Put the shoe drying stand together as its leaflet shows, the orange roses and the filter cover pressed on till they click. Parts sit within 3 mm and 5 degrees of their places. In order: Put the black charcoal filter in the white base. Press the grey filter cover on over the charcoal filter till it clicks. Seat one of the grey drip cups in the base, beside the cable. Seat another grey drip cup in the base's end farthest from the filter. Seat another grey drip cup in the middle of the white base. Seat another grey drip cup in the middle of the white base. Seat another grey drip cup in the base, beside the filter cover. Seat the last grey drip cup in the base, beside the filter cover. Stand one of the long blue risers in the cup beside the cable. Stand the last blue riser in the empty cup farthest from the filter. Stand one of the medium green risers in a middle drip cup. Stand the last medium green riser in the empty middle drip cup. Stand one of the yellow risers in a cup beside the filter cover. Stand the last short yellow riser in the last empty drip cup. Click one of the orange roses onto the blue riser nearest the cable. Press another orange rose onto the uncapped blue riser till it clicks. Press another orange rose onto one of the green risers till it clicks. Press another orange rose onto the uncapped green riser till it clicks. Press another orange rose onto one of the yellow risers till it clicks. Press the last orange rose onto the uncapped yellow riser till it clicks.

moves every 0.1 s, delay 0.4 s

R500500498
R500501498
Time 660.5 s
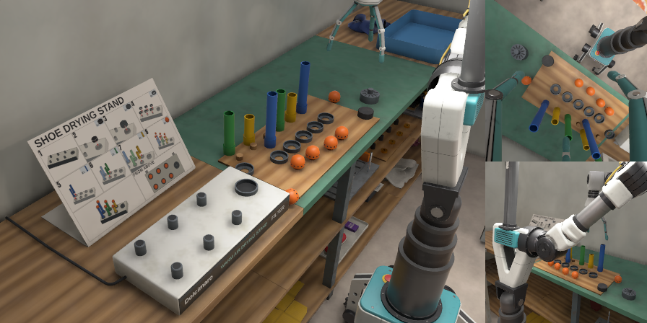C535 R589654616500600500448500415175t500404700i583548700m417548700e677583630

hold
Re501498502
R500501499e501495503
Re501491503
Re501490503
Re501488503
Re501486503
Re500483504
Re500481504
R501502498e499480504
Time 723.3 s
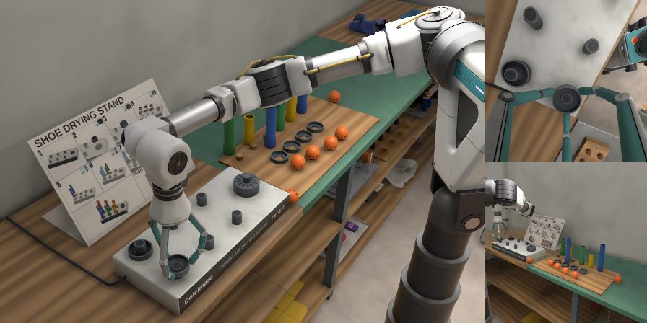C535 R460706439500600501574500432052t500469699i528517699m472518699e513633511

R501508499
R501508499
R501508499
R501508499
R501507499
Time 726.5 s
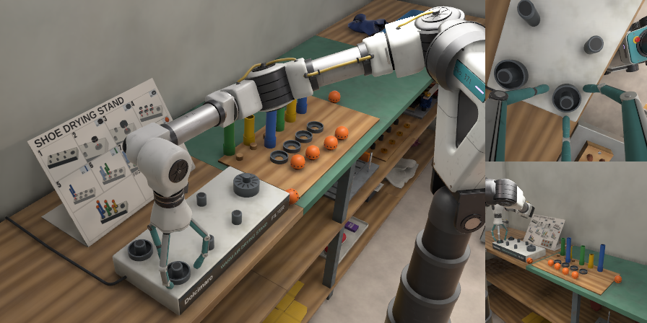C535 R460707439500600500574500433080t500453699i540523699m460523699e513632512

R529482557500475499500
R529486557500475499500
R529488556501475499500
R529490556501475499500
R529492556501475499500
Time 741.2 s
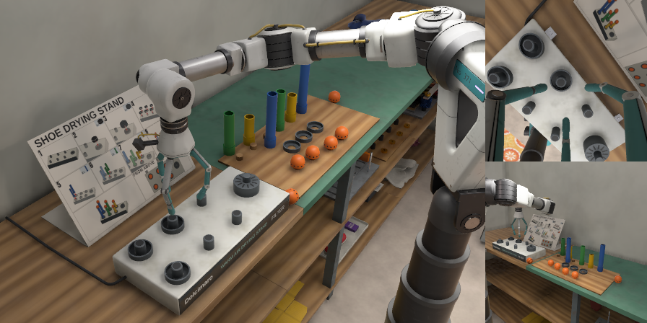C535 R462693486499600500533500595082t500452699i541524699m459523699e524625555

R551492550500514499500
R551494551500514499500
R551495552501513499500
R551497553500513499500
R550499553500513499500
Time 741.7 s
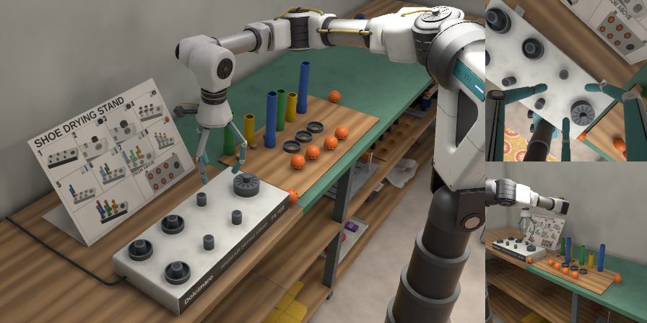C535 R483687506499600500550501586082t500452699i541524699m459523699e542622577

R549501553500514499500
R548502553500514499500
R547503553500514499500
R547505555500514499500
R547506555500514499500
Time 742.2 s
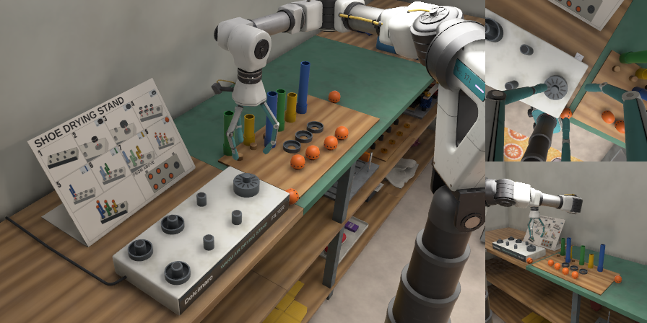C535 R504686528499600500566501575082t500452699i541524699m459523699e567613595

R545507556500513499500
R543508557500513500500e567458501
R542510558500513500500e565462497
R540512559500514500500
R539514560500514500500
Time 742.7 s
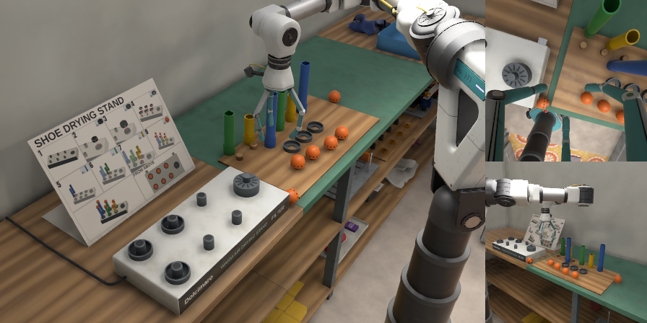C535 R524688550500600500579500561082t500452699i541524699m459523699e596597602

R536516560500514500500
R534517561500514500500
R532519562500514500500e529489492
R530521563500514500500
R529522563501514500500
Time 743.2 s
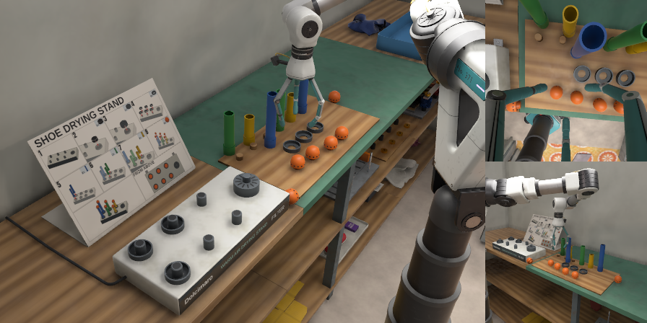C535 R541692574500600500590500545082t500452699i541524699m459523699e619583600

R528525561501513500500
R525532554501512500500
R521540544501510500500
R513542529e489520507
R507538516501503500500
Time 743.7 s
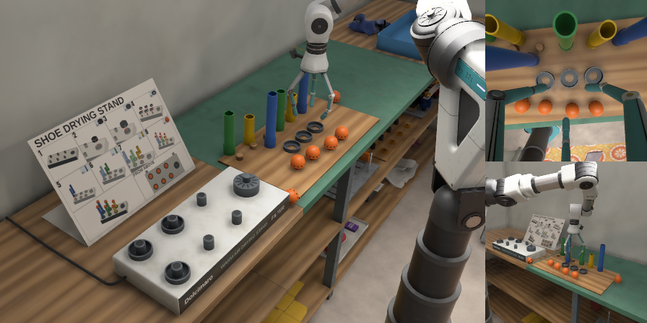C535 R554700600500600499597500526082t500452699i541524699m459523699e629579597

R503525505
hold
hold
hold
hold
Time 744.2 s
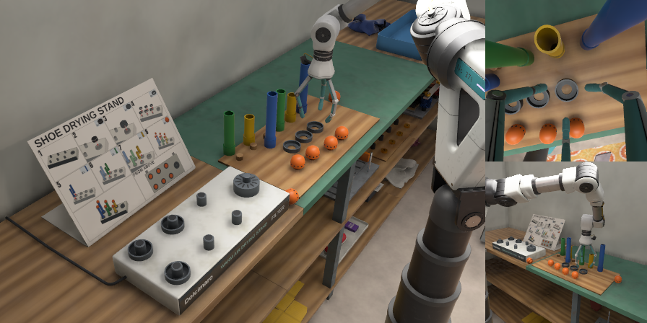C535 R561715615500600499599500515082t500452699i541524699m459523699e626584599

hold
hold
hold
R499500498
hold
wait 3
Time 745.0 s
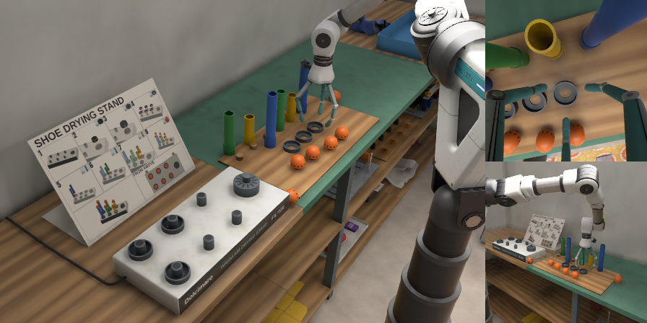C535 R561717615500600500599500515082t500452699i541524699m459523699e626584599

R499509498t500505500i496497500m504498500
R499517498500501500500
R499522498t500505500i496497500m504498500
R500519500t500505500i496498500m504498500
R500513499i496498500m504498500
Rt500504500i496498500m504498500
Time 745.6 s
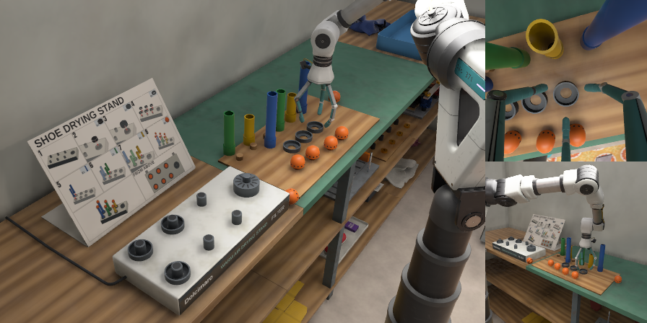C535 R560719614500600500599500515075t500456699i538522699m462522699e624585599

Rt500504500i496498500m504498500
Rt500504501i496498500m504498500
Rt500504501i496498500m504498500
Rt500504500i496497500m504497500
Rt500505500i496497500m504497500
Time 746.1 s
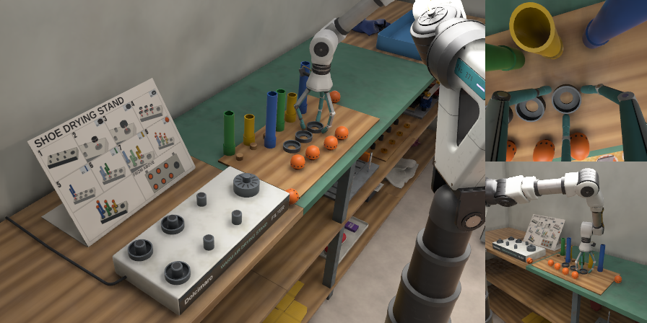C535 R560724615500600500599500514063t500462699i533519699m467519699e621587600

Rt500501500i500499500m501500500
Rt500505499i494497499m506497499
Rt500509497i489494497m511494497
Rt500512497i485492496m515491496
hold
Rt500510498
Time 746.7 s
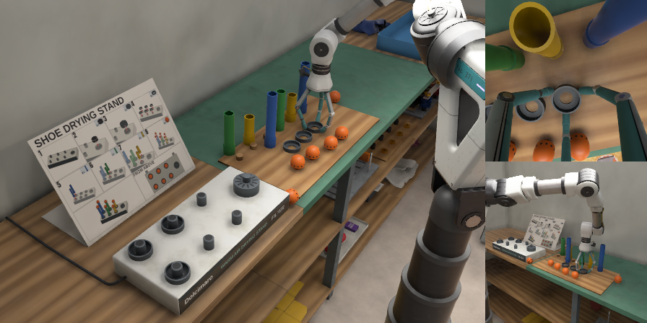C535 R560724615500600500599500515055t500466700i530517700m470517700e621587600

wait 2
R501487498
R500473497
R497460487e518487494
R493456475
R487460458
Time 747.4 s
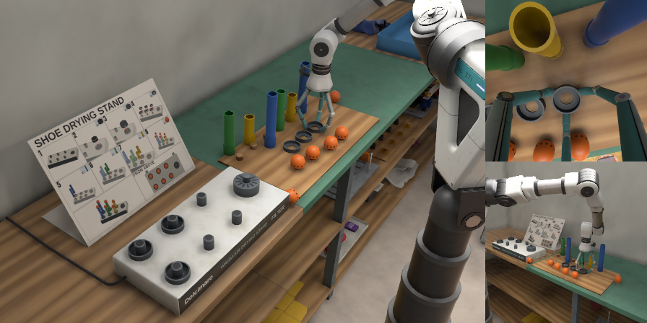C535 R560724615500600500599500515052t500468699i528517699m472517699e622587600

R483466446
R480471438
R479474436e490499502
R479475435500501499500e487505504
R478477434
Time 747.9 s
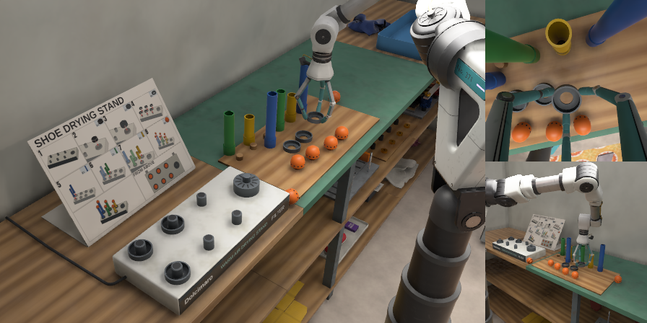C535 R557709606500600500599500514052t500468699i528517699m472517699e627580598

R477479434
R475480434
R475482434
R473483434
R472485434
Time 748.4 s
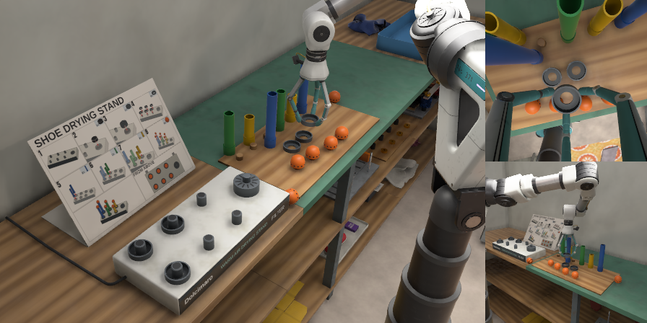C535 R548698581500600500599500514052t500468699i528517699m472517699e621581599

R471486434499501500500
R470488435
R470489435
R469491435
R468492435
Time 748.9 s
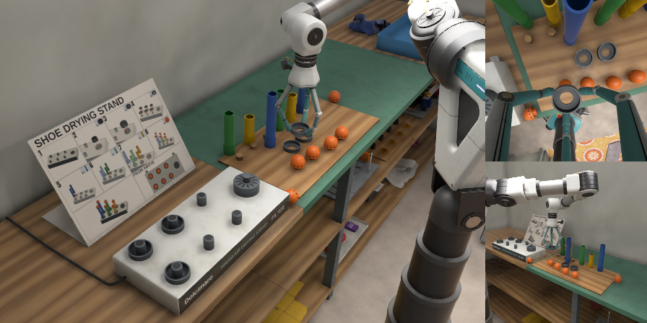C535 R536691554501600500599499514052t500468699i528517699m472517699e602592602

R467493435e427539473
R467494435
R465495436500501500500
R465497436
R464499437
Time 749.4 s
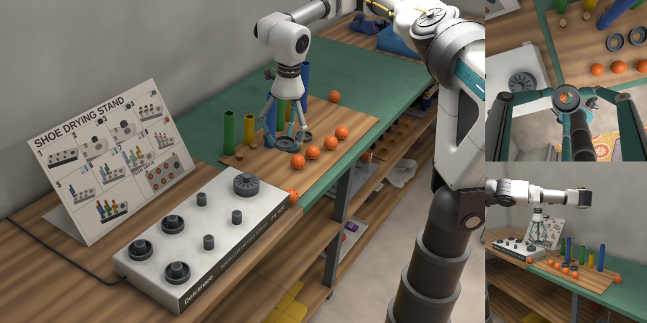C535 R523687529501600499599499513052t500468699i528517699m472517699e573612597

R464501438
R463502438
R462504439
R460506440
R459508441500501501500
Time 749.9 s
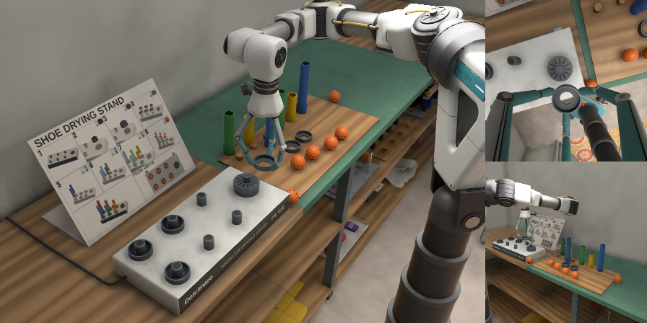C535 R507685503502600499599498512052t500468699i528517699m472517699e544623579

R459510441i486491496m515492496
R460512443
R465522449
R471531458
R481537472
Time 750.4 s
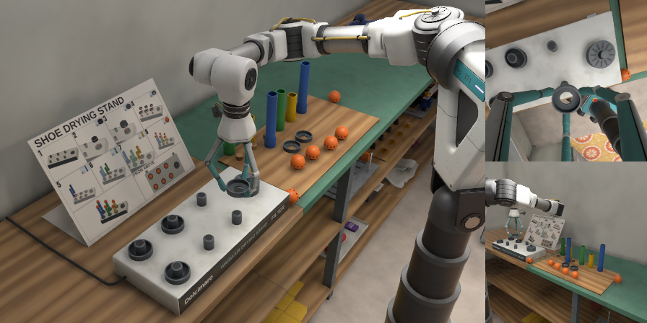C535 R490687479502600499599498511052t500468699i528517699m472517699e525628555

R490535485
R497524494
hold
hold
hold
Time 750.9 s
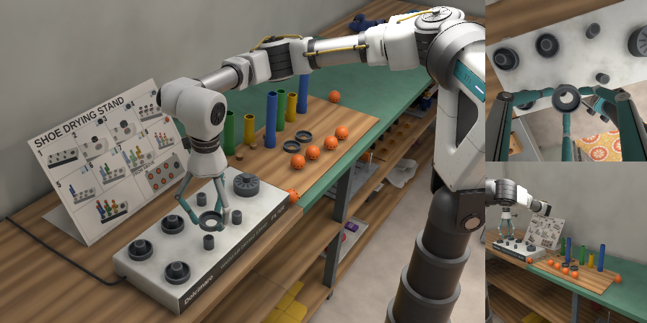C535 R477698461502600500599498511052t500468699i528517699m472517699e518633539

hold
hold
hold
R502501500
Rt500509499i485492496
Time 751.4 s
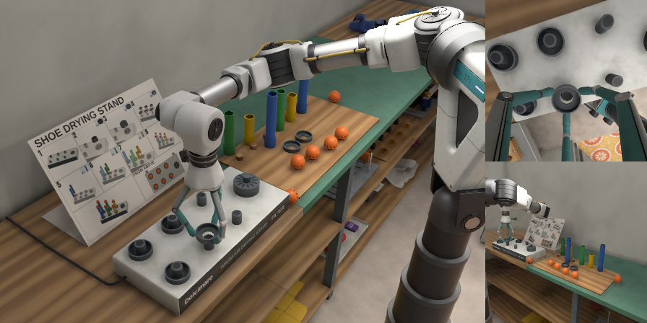C535 R476702461501600499599499511052t500468699i528517699m472517699e519634539

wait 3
R501501499501500500500
R502502499501500501500
R502503499
R502505499
R501507500
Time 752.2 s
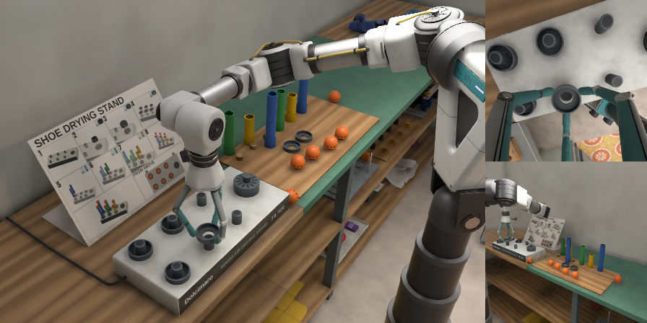C535 R476702461501600499599499511052t500468699i528516699m472517699e519634539

R501508500
R501508499
R501508499
R501508499
R501508499
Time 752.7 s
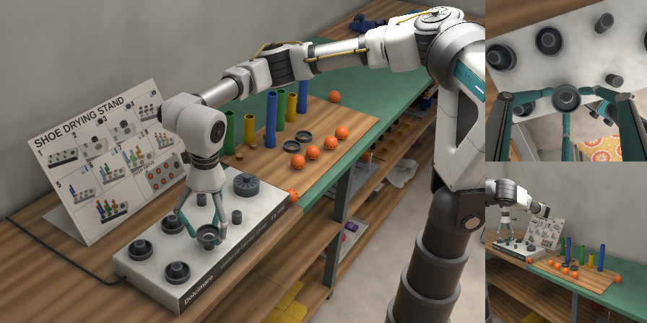C535 R477704461500600500599500511052t500468699i528516699m472517699e519635539

R501508499
R502507499
R501507499
R501507499
R501508499
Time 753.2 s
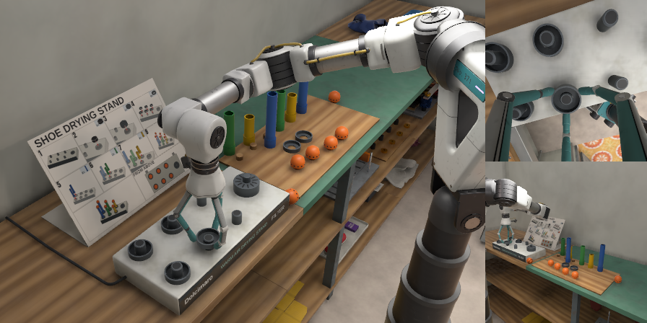C535 R476707461500600500599500511052t500468699i528516699m472517699e520636539

R501508499
R501508499i485493496m514491496
R501508500
R502508500
R502508500
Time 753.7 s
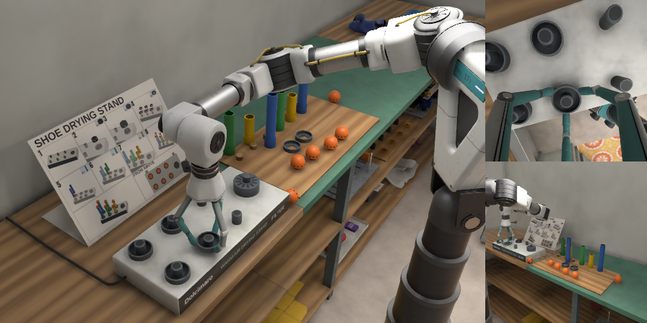C535 R476710461500600500599500511052t500468699i528516699m472517699e520637538

R501508500
R501500499
Rt500510498i486492497m514493497
hold
hold
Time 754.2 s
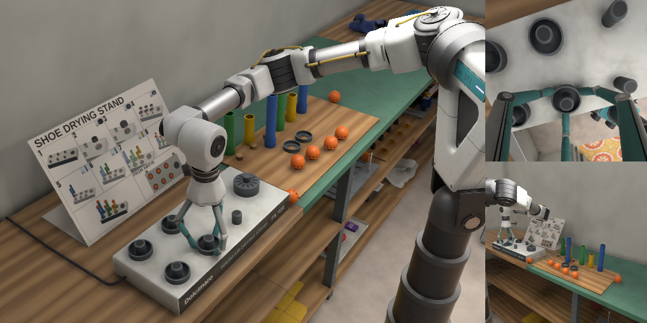C535 R476712461500600500599500511052t500467699i528517699m472516699e520638538

hold
R501501500
Rt500507499i490494498m510495498
Rt500502500i497498500m503499500
Rt500499500i501500500m499500500
Rt500499500i501501500m499501500
Rt500498500i502501500m499501500
Rt500498500i502501500m498501500
Rt500493500i505503500m495503500
Rt500493500i506503500m494503500
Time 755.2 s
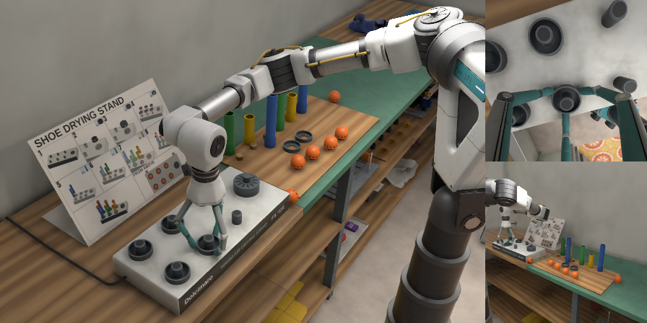C535 R476712461500600500599500511056t500466700i530518699m470517699e520638538

Rm496503500
hold
hold
hold
R502487499t500496500i503501501m497502501
R502472500t500494500i505503501m494503501
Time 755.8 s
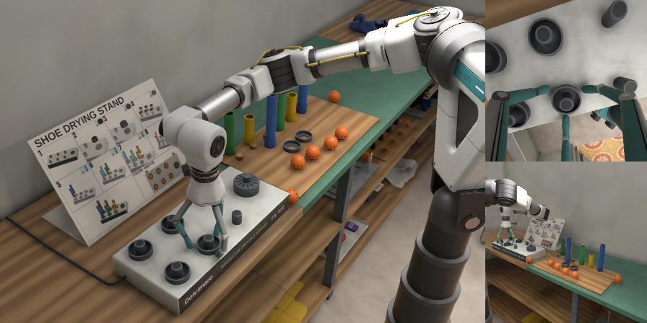C535 R476712461500600500599500511071t500458700i536521699m464521699e520638538

R506457505501502500500
R511452513501504500500
R522458528500507500500
R531469542500509500500
R539480553500511500500
R542486558500513500500
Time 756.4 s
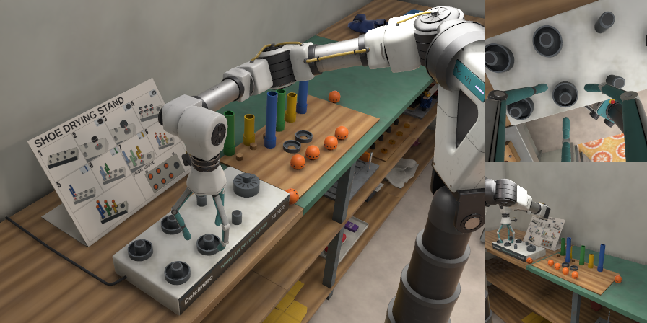C535 R478701463500600501600500509082t500452700i541524700m459524700e519633541

R542488559500513499500
R541489560501514499500
R540489560501513499500
R538490561501513499500
R538490561500513499500
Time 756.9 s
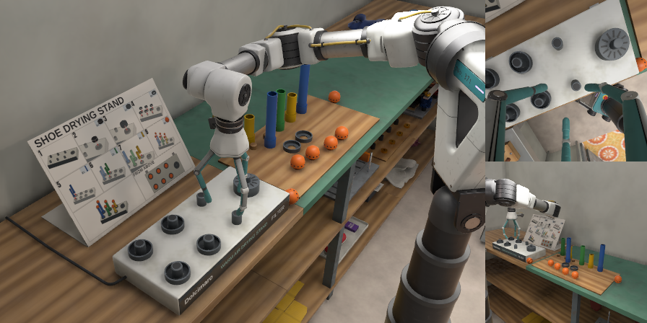C535 R492691483499600500600501494082t500452700i541524700m458524700e530630562

R537490561500513499500
R537489562500513499500
R536489562501513499500
R535489563501514499500
R535489562501514499500
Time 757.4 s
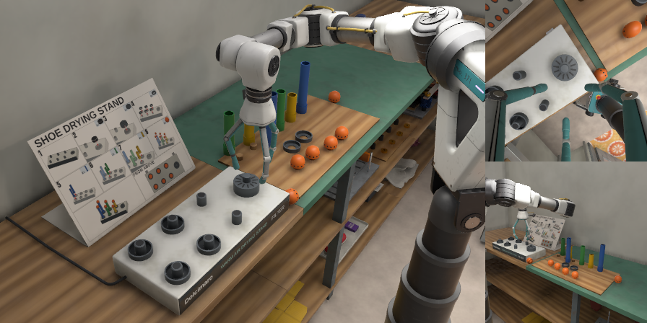C535 R508686508499600500597501475082t500452700i541524700m458524700e551622585

R535489562500513500500
R535489563500513500500
R534489563500513500500
R533489564500514499500e580450504
R530489564500514500500
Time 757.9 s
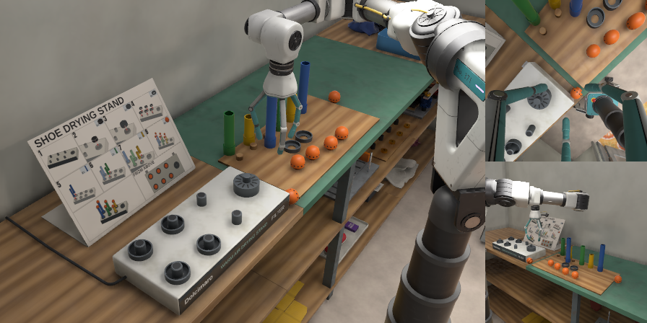C535 R523682534500600500590500457082t500452700i541524700m458524700e581606600

R528489565500514500500
R525490565500513500500
R519491562500513500500
R508498552501511500500e528488493
R499508541501509500500
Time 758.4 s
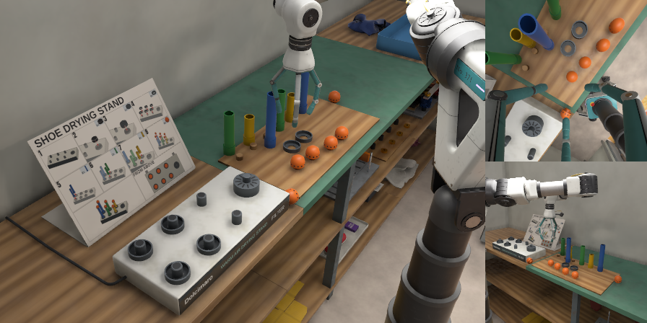C535 R536677560500600500580500441082t500452700i541524700m458524700e612586601

R493528528501506500500
R492547520500504500500
R494562512
R496569507501502500500
R498572503501501500500e471521507
